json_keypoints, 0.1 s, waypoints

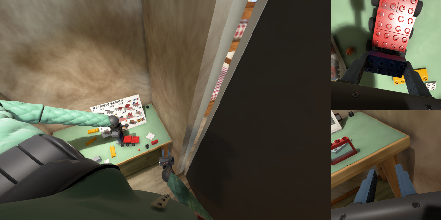R 504 210 -7, 82 47 -33, 48 -88 -5, 35. L 418 591 87, 0 0 -100, -89 -47 0, 63. Base. Head 25 45. Camera 130 42 912, 64 30 -71, 42 -91 0
{"right": {"points": [405.6, 154.0, 32.3, 491.2, 233.9, -5.8, 517.2, 186.0, -8.6]}, "left": {"points": [417.7, 591.2, 207.5, 381.2, 571.8, 87.5, 454.4, 610.3, 87.5]}, "base": [0.0, 0.0, 0.000], "head": [0.437, 0.786]}

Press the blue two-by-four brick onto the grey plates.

{"right": {"points": [406.3, 154.7, 32.4, 491.6, 234.5, -6.3, 517.6, 186.7, -9.2]}, "left": {"points": [418.1, 591.6, 204.8, 385.5, 574.7, 84.9, 450.1, 608.2, 84.7]}, "head": [0.434, 0.785]}
